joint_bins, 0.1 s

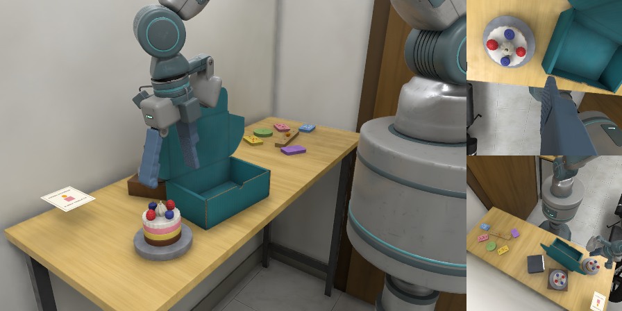R joints -63 38 101 -9 51 -121, 295 447 165, 3 -21 -98, 17 -96 21, 90. Torso joints 248. Camera -242 799 434, 70 -61 -37, -65 -76 1

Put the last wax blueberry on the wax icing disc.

done
